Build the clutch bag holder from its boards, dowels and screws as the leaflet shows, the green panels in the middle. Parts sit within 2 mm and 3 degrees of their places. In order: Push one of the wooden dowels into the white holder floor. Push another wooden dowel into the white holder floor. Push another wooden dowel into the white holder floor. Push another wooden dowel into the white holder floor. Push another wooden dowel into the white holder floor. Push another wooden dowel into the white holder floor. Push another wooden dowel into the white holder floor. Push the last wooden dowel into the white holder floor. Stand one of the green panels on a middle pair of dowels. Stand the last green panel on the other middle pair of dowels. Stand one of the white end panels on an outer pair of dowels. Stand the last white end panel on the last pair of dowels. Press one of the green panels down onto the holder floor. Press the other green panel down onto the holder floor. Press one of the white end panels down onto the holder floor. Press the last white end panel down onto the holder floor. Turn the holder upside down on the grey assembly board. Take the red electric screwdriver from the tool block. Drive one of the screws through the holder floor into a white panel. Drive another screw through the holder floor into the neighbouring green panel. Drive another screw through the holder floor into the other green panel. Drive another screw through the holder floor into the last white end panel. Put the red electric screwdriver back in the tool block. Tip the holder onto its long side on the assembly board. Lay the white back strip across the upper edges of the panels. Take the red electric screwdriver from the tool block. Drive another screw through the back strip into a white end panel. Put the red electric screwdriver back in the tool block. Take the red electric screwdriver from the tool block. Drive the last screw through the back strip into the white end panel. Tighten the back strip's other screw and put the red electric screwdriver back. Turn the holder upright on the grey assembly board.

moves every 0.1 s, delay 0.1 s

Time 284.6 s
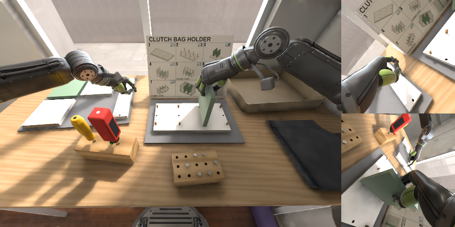C548 R537575347499593536400500497011t516531624i524557625m506556624r490543556l478542551e617551288 L452593360500600500465500406000t533422595i529390621m505460564r490463559l478463555e388540286 E500547

R500495499
hold
hold
hold
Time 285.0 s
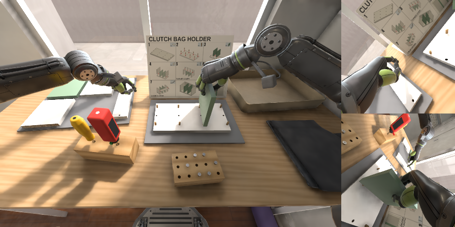C548 R537574347499594535400500497012t516531624i524557625m506557625r490543556l478542551e617551288 L452593360500600500465500406000t533422595i529390621m505460564r490463559l478463555e388540285 E500547

R500496499
R500494499
hold
hold
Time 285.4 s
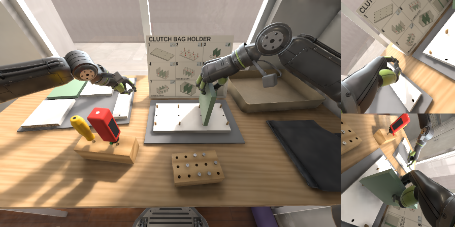C548 R537573347499594535400500497012t516531624i524557625m506557625r490543556l478542551e616550288 L452593360500600500465500406000t533422595i529390621m505460564r490463559l478463555e388540285 E500547

hold
R497492496
R494487494t501514496m500496499
R490486491
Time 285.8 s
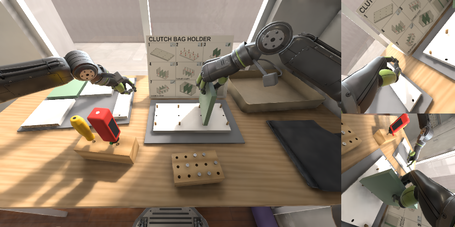C548 R536571346499594535400500497012t516531624i524557625m506557625r490543556l478542551e616549288 L452593360500600500465500406000t533422595i529390621m505460564r490463559l478463555e388540285 E500547

R488489490
R492494493
R498497497
hold
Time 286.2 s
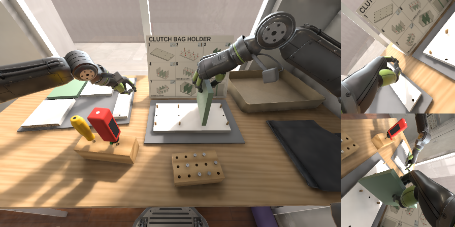C548 R533568343499593536400500497012t515531624i524557625m506557625r490543556l478542551e615548289 L452593360500600500465500406000t533422595i529390621m505460564r490463559l478463555e388540285 E500547

hold
R506501499501499501500
R512505499502498503500
R514507499503498503500
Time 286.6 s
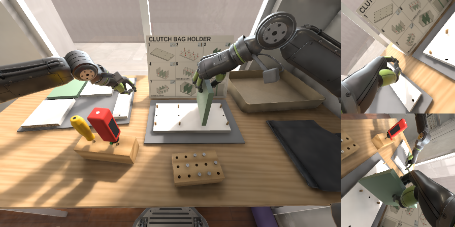C548 R534569343497593536400499496012t515531624i524557625m506557625r490543556l478542551e617550287 L452593360500600500465500406000t533422595i529390621m505460564r490463559l478463555e388540285 E500547

R513506499503498503500
R507505500502498502500
R501505501
R499503501i497491496m500494497
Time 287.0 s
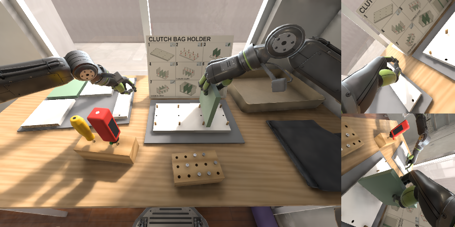C548 R538572344493592539400495493012t515531624i524557625m506557625r490543556l478542551e620553284 L452593360500600500465500406000t533422595i529390621m505460564r490463559l478463555e388540285 E500547

hold
hold
hold
R499500500e500498500
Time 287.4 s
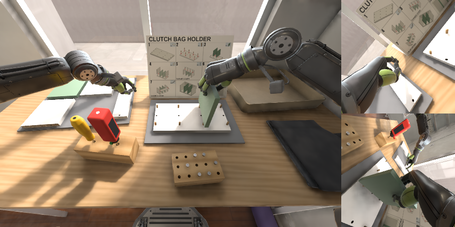C548 R538573344493592539400495493011t515531624i523557625m506557625r490543556l478542551e620553284 L452593360500600500465500406000t533422595i529390621m505460564r490463559l478463555e388540285 E500547

R497502502e498497502
R497503502
R498504502
R499503502
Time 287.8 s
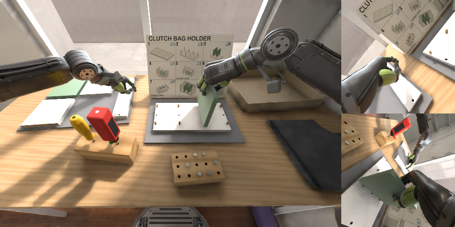C548 R537574345493592539400495493011t515531624i523557625m506557625r490543556l478542551e619552285 L452592360500600500465500406000t533422595i529390621m505460564r490463559l478463555e388540285 E500547

R499506500
R500510500
R501514500
R502514500
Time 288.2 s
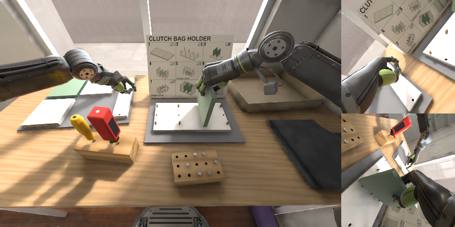C548 R537575346493591540400495493011t514531624i523557625m506557625r490543556l478542551e619553285 L452592360500600500465500406000t533422595i529390621m505460564r490463559l478463555e388540286 E500547

hold
Rt503515496i500494499
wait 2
R502506500
R501502500
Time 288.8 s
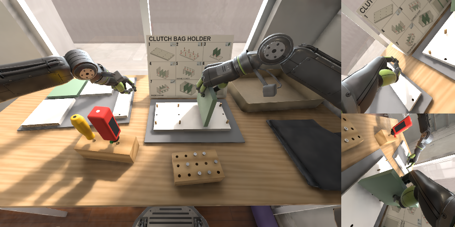C548 R537575346493591541400495493011t514531624i524557625m506557625r490544556l478542551e619553285 L452592360500600500465500406000t533422595i529390621m505460564r490463559l478463555e388540286 E500547

R501498500
R501495500
hold
R500496499
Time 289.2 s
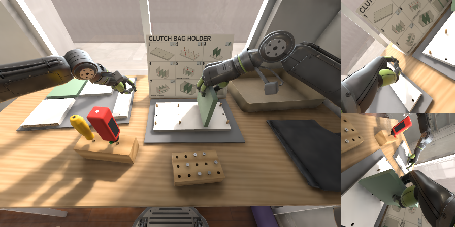C548 R537575346493592539400495493011t515531624i524558626m506558625r490544556l478542551e619552285 L452592360500600500465500406000t533422595i529390621m505460564r490463559l478463555e388540285 E500547

hold
hold
R500497498500501500500t501514496i498493497m499493497
R500497498500502500500
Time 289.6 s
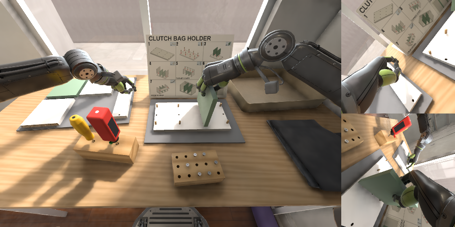C548 R537574346493592539400495494011t515531624i524558626m506558625r490544556l478542551e619552285 L452592360500600500465500406000t533422595i529390621m505460564r490463559l478463555e388540285 E500547

R501498499500502500500
R501499499500502500500
hold
hold
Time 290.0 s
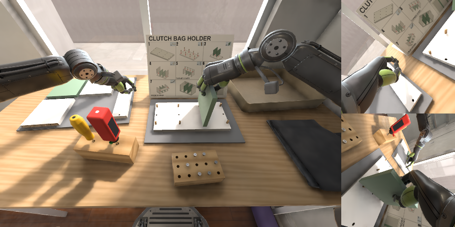C548 R537574346494592539400495497011t515531624i524558625m506557625r490544556l478542551e619552285 L452592360500600500465500406000t533422595i529390621m505460564r490463559l478463555e388540285 E500547

hold
R500497499
R500496499t500514495
R500496499500499500500
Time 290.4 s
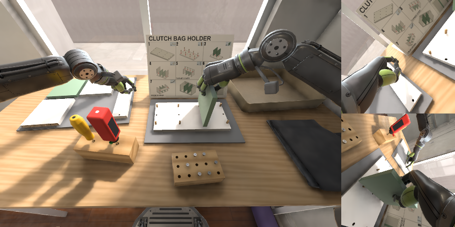C548 R537574346494592539400495497011t515531624i524558625m506557625r490544556l478542551e619552285 L452592360500600500465500406000t533422595i529390621m505460564r490463559l478463555e388540285 E500547

R501497499500498500500
R501498500500497500500
hold
R500499499500499500500
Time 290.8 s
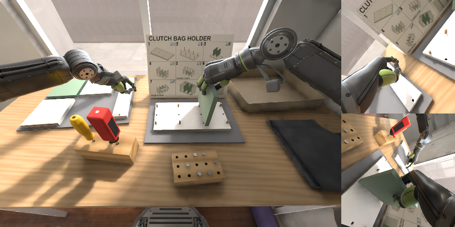C548 R538573346493592539400495493011t514531624i524558625m506557625r490544556l478542551e619552285 L452592360500600500465500406000t533422595i529390621m505460564r490463559l478463555e388540285 E500547

hold
hold
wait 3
R500498500
hold
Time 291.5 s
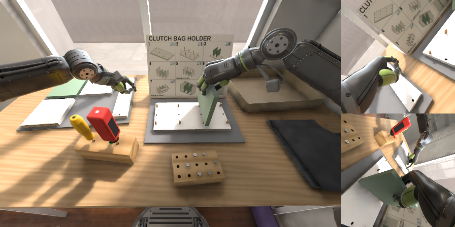C548 R538574346493592539400495493011t514531624i524558625m506557625r490544556l478542551e619552285 L452592360500600500465500406000t533422595i529390621m505460564r490463559l478463555e388540285 E500547

R499498500t500514496m500493496
hold
R499498499501501500500
hold
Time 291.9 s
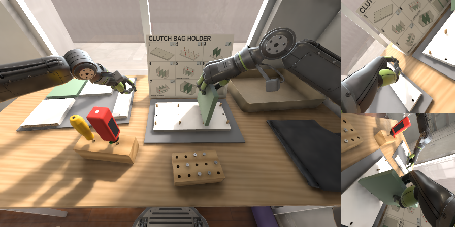C548 R537574347493592539400495493011t514531624i523557625m506557625r490544556l478542551e618552286 L452592360500600500465500406000t533422595i529390621m505460564r490463559l478463555e388540285 E500547

R500498499500500500500
hold
hold
hold
